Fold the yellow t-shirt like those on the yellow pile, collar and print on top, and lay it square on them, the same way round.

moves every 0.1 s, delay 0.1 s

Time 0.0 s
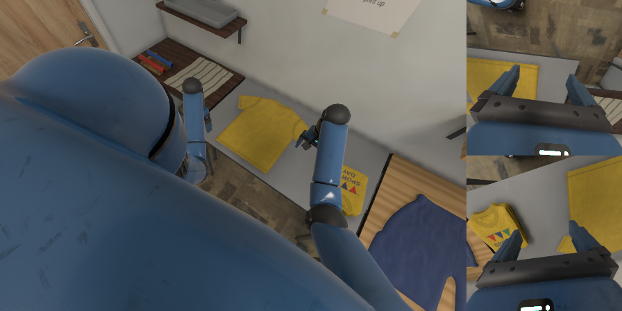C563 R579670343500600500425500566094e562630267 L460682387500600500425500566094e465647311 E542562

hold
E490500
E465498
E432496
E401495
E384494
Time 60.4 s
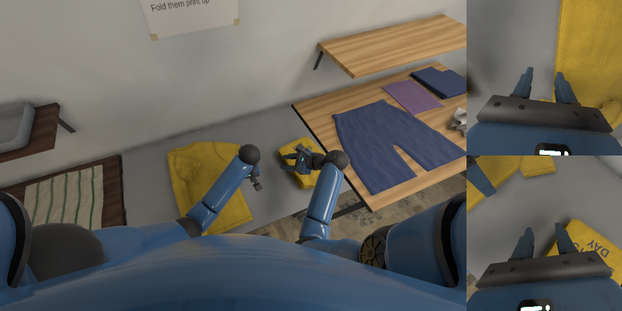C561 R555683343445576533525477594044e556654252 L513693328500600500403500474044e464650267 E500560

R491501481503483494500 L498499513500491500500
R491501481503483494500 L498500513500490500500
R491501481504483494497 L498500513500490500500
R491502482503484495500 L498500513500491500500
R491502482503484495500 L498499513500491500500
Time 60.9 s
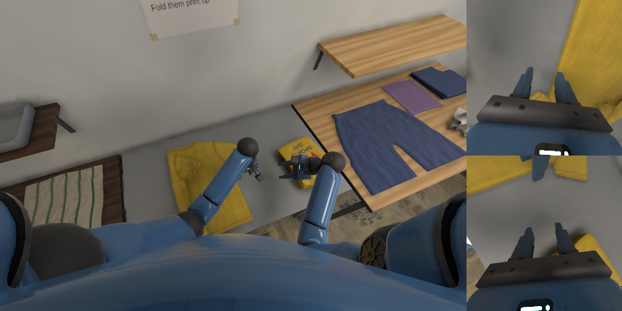C561 R551684333445581521490469595043e555654247 L512693335500600500410500457044e466648272 E500560

R491501482503483494500 L498499513500491500500
R491501482503483494500 L498500513500491500500
R490501483503483494500 L497500513500491500500
R490502484504483494500 L497499513501491500500
R490502484504484494497 L498499513500491500500
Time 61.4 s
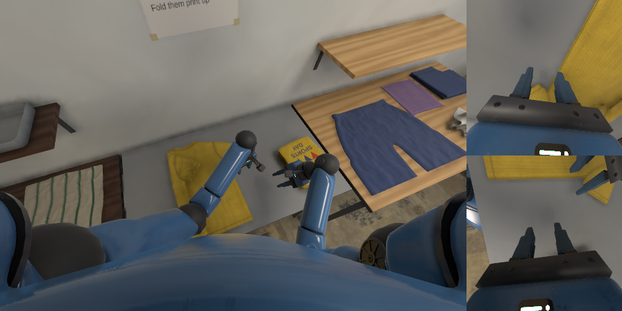C561 R545685322451587508454466582041e553654243 L510693343500600500420500440044e467646277 E500560

R490501484503484494500 L499499513500490500500
R490502484503483494500 L498500513500490500500
R490502484503483494500 L497500513500491500500
R489502485503484494500 L498499513501491500500
R489502485503484494500 L498500513500491500500
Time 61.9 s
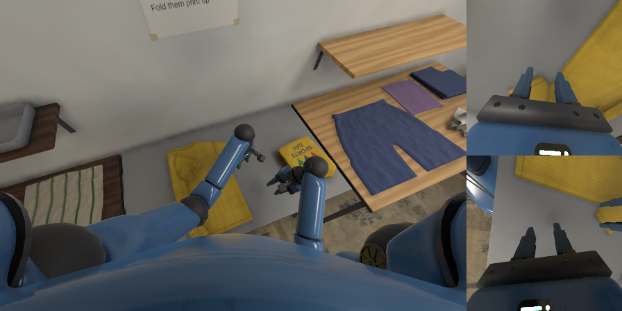C561 R540686314459591500429468563038e553654237 L509692350500600500431500428044e468643282 E500560

R489503484503483494500 L498500513500491500500
R489503485504483494500 L498499513500491500500
R488503486504484495500 L498499513500491500500
R488503486503484495500 L498500513500491500500
R488503485503483494500 L498500513501491500500
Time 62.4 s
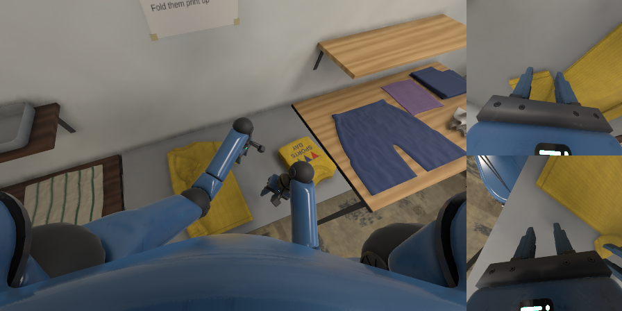C561 R534688306471596496410474535038e555653231 L508693357500600499444500417044e470640288 E500560

R487503486503483494500 L498499513501490500500
R487503487503483494497 L498499513500490500500
R487503487503484494500 L498499513500491500500
R487503487504484495500 L498500513500491500500
R487504488504484495500 L498500513500491500500
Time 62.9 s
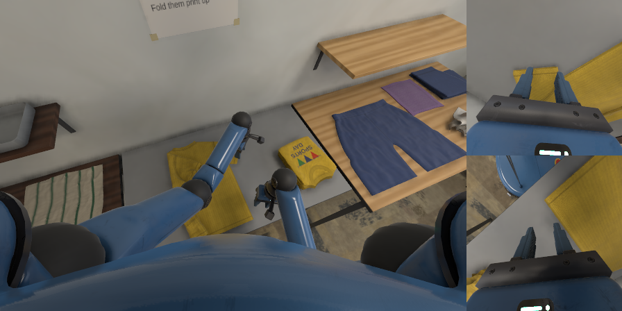C561 R527690298484599495401485503038e561652227 L507692364500600500461500408044e471636294 E500560

R488504489503485495500 L498500511500492500500
R488503490502487495500 L499499510500493500500
R489502491502488496500 L499499509500494500500
R490502493502489497500 L498499509501494500500
R492502494502491497500 L498500507501495500500
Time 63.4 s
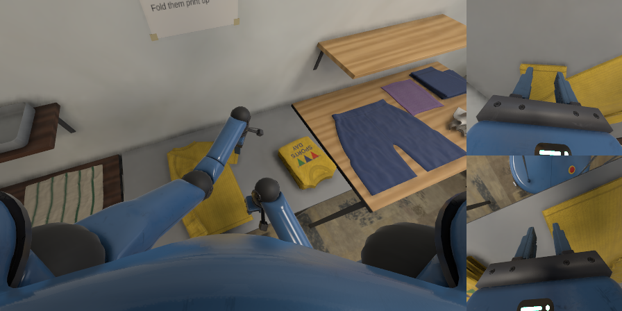C561 R520692292495600497403494476035e565652229 L506692370500600500474500403044e472632299 E500560

R492501494502493497500 L499500506500496500500
R493501495501493498500 L500499506500496500500
R495501496501494498500 L499500504500496500500
R497501497501496499500 L499500503
L500500502500499500500
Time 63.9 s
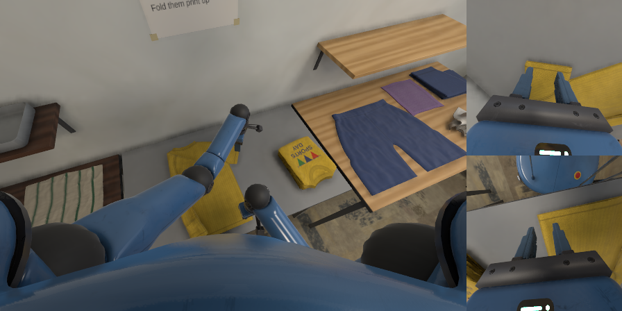C561 R517692290500600500407500463035e567652230 L505693373500600500482500402044e472630301 E500560

R499500500
hold
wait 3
L500499499
L499499499
hold
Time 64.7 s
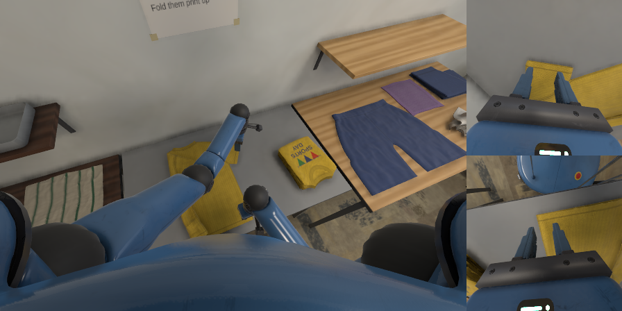C561 R516693290499600500407500462035e567652230 L505692374500600500482500402044e472630301 E500560

hold
hold
R500502499 L500502500
R500505499500500499500 L500505500
R500508500 L500508501
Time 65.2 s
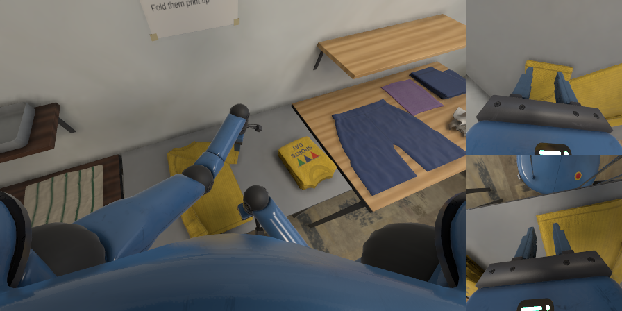C561 R516694290500600500407500462035e567652230 L505694374500600500482500402044e472630301 E500560

R499510500 L499510501
R499511500 L499511500
R499511499 L499511500
R499511499 L499511501
R499511500 L499511501
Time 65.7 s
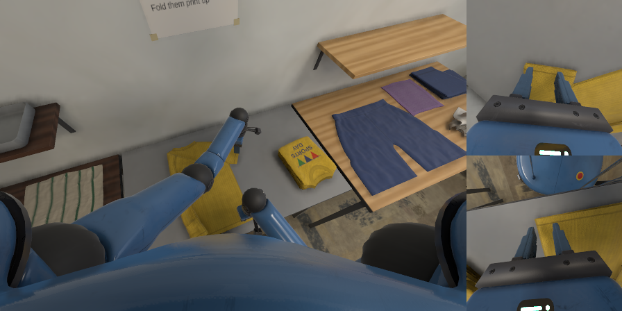C561 R516700289500600500407500462035e568652230 L505700374500600500482500402044e472629302 E500560

R499511500 L500511501
R499510499 L499511501
R500508499 L499508501
R500506500 L500505501
L500503500
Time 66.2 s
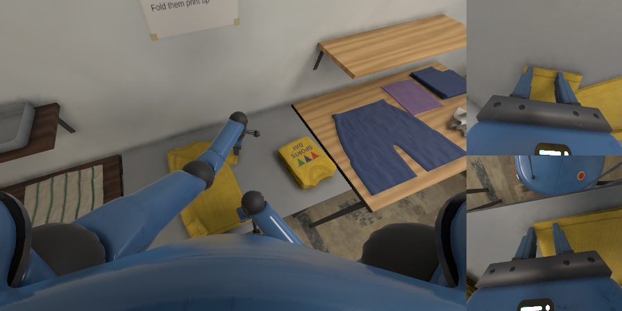C561 R516705289500600500407500462035e568652230 L504705375500600500482500402044e473627304 E500560

hold
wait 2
R500501499 L500501499
R500502500 L500503499
R500503500 L500504500
R500502500 L500503500
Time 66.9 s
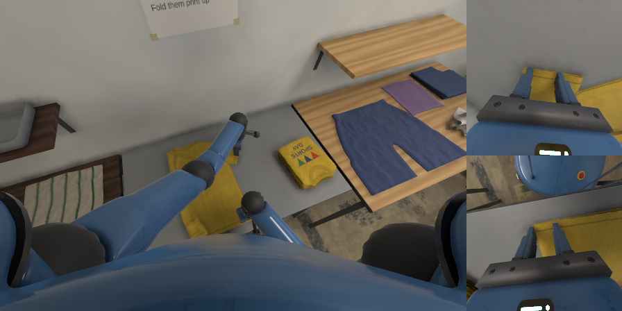C561 R516706289500600500407500462035e568652230 L504706375500600500482500402044e473627304 E500560

R500502500 L500503500
R500502500 L500504500
R500502500
R500503500499499500493 L500503500500500500493
hold
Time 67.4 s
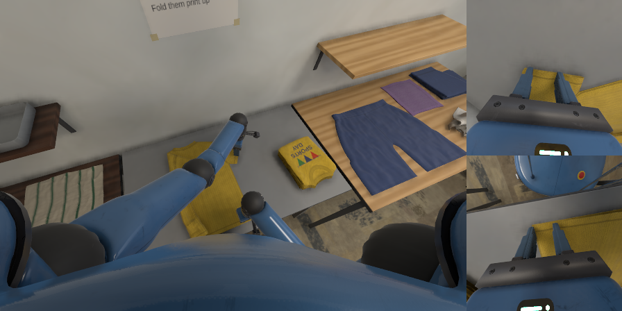C561 R516706290500600500407500462034e568652230 L505706375500600500482500402044e473626305 E500560

R499502500500500499500 L500503500500500500490
R498502499500500499490
R498502499500500500490
L500504499500500500493
R499502500500500499497 L500503499500500500490
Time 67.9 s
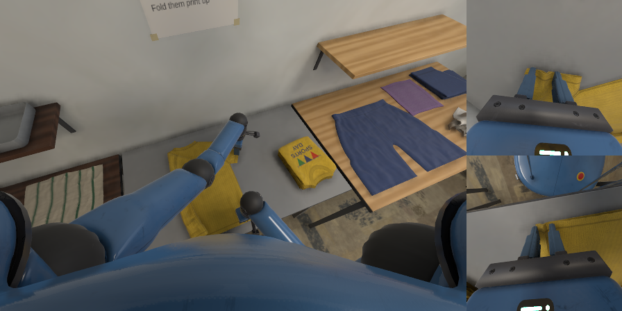C561 R515706289500600500408500462021e568652230 L505706375500600500482500402028e473626305 E500560

R498502499
R498502499500500500496 L499504500500500500492
hold
R499502500500500500497 L499503499499500500496
R498502500
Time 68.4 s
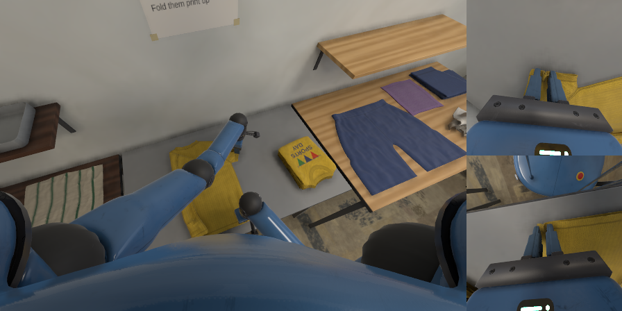C561 R514706289500600500408500462011e568652231 L505706375500600500482500402014e473626305 E500560

R498502499500500499495 L500503500500500500496
R498502499500500500495
R498502499 L499503499500500501495
L499503499500500501495
R499502500
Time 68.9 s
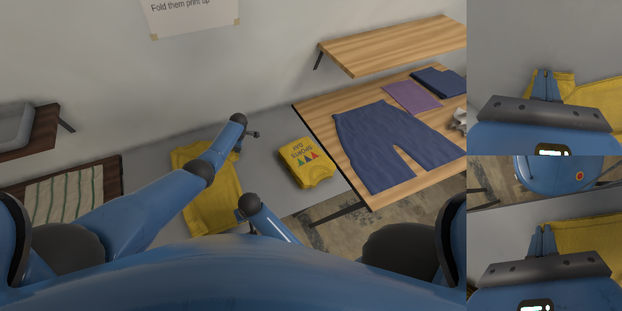C561 R513706288500600500408500462005e568652231 L505706375500600500482500402004e473626305 E500560

R499502500499500500490
hold
L499503500500500500490
R500503500
hold
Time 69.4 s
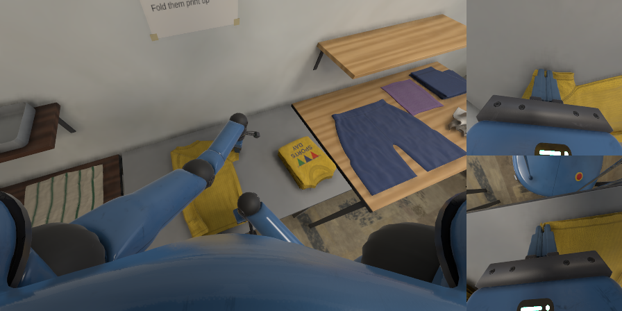C561 R512706288500600500408500462004e568652232 L504706375500600500483500402004e473627305 E500560

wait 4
R499502500 L498502499500499498500
R499501499 L497500499499498496500
R498500499 L495497498499496493500
R497499499500501499500 L494495498500495491500
R497498499 L493493498500494490500
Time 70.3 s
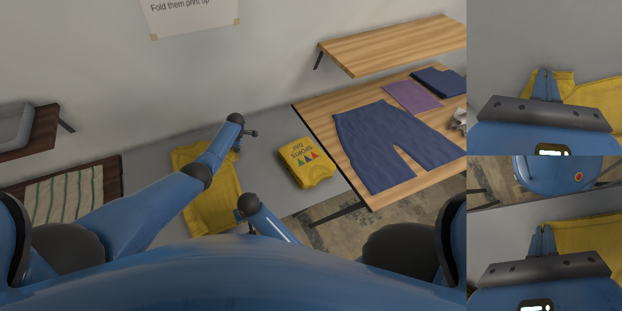C561 R512706288500600499407500462004e568652232 L503705374508600500487501401003e468631301 E500560

R497497498 L493491499500494489500
R497496498 L494492499500494489500
R497496499501501501500 L494492499499494489500
R497497499 L493492498499494489500
R497497499 L493492498500494489500
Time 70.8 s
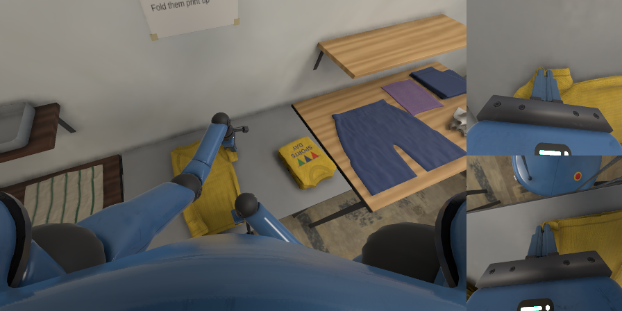C561 R510704287500600500407500464004e568652233 L500701373528596501499502400003e460638295 E500560

R497497499 L494491499500494489500
R497497498500501500500 L494491499499494489500
R498497499 L494492499499494489500
R498497499 L494493499500494490500
R498498499 L495494499500495493500
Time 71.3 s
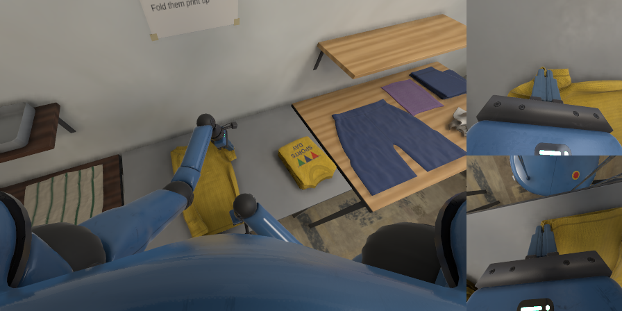C561 R509703287500600501407500465004e568652233 L496696373547588505510500401003e454642290 E500560

R498498499 L497496499500497495500
hold
L499500500
L500500500
hold
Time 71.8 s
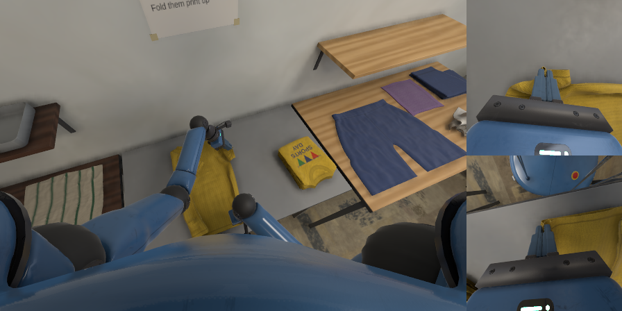C561 R508702286500600500407500464004e568652234 L495695372552585507514500401003e453642289 E500560

R500500500
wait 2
L499498500501498497500
L498496499501496494500
L497495499501494493500
L497493500502493492500
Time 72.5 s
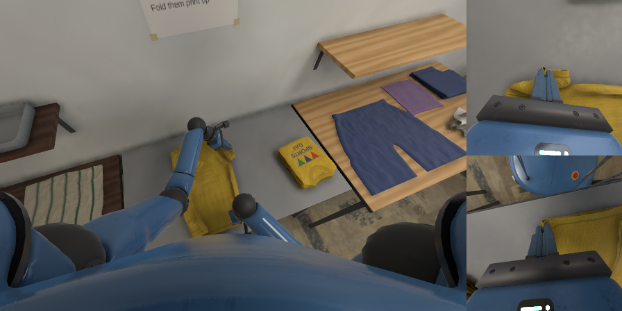C561 R508702286500600500407500464004e568652234 L494693372558581511519500402003e451644286 E500560

L497493499502493491500
L497493499502494491500
L497495500502495493500
L498496500502496494500
L499497500
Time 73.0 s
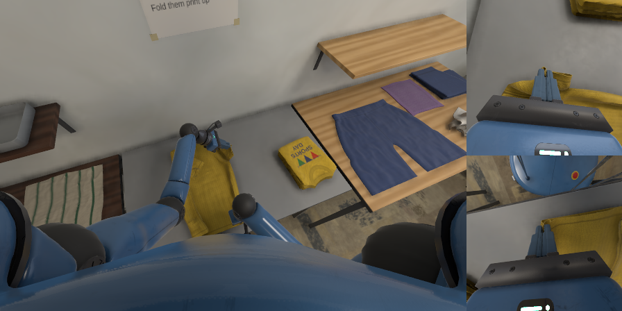C561 R508702286500600500407500464004e568652234 L493690372567571521529500404003e448647280 E500560

L500499500500499499500
L500500500
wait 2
B500500501
B498499511
B495498528
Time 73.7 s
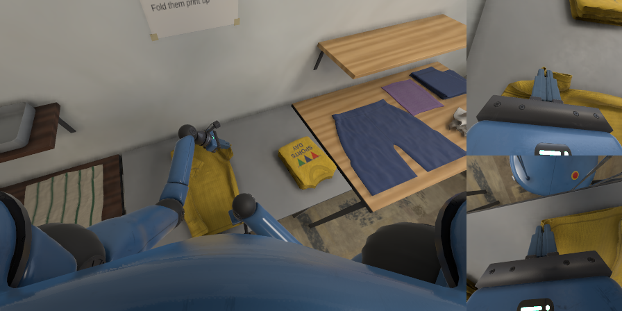C561 R508702286500600500407500464004e568652233 L493690372568571521530500405003e448647279 E500560

B493496545
B492495554
B492495554
B493496545
B495497530
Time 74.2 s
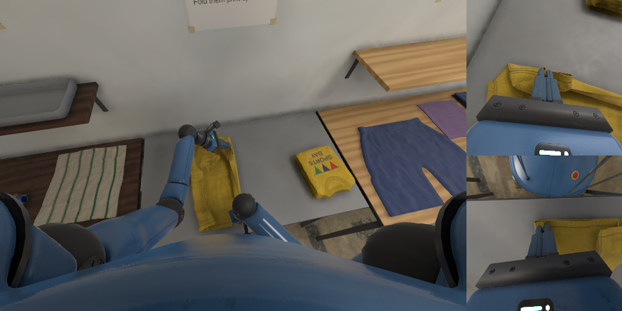C561 R508702287500600501406500465004e568652234 L493690372568570521530500405003e448647280 E500560

B498499512
hold
hold
hold
hold
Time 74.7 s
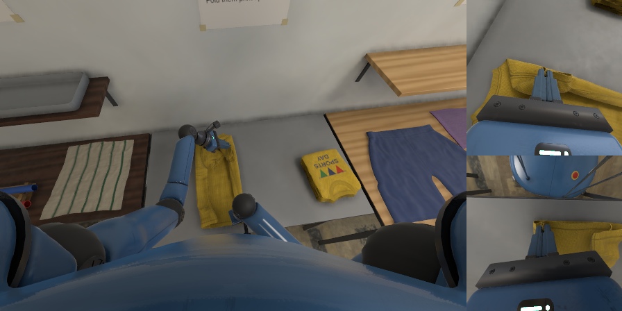C561 R508702286500600500406500465004e568652233 L493690372568571521530500405003e448647279 E500560

hold
hold
hold
hold
hold
hold
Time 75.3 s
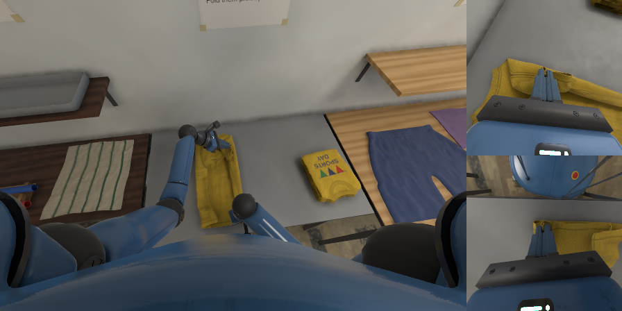C561 R508702286500600500406500465004e568652234 L493690372568571521530500405003e448647280 E500560

L499500500501499499500
R499500500500501499500 L498500500501499497500
R499500499500502498500 L496501499502498495500
R499500499501502497500 L495502499503497494500
R498500499501502497500 L494502499503497493500
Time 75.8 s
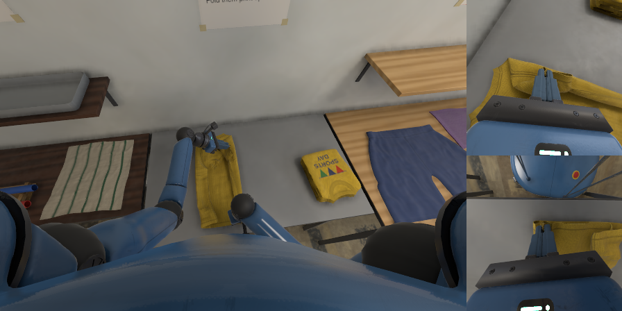C561 R508702286503600501406503467004e567653235 L491691372572565525533500406003e447648277 E500560

R498500499500502497500 L493502500503497492500
R498501499500502496500 L493502499504497492500
R498501500501503496500 L493502500504496492500
R498500499501503497500 L493502500504496492500
R499500499501502497500 L492502499504496492500
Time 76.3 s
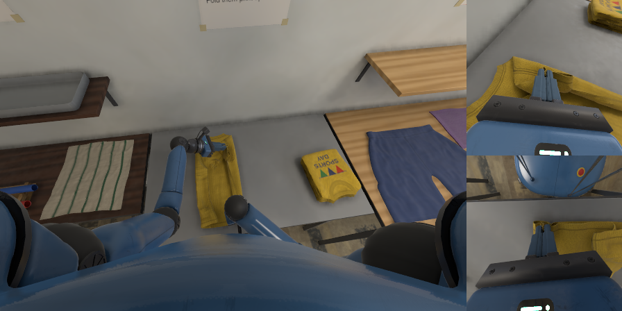C561 R507703286509600502405509472004e565653238 L487692371579552534539502408003e445650272 E500560

R499500499501502496500 L492502499504496492500
R498500499500503496500 L492502499503497491500
R498500499500503497500 L493502499503497491500
R498501499501503497500 L493501500504496492500
R498501499501502496500 L492502499504496492500
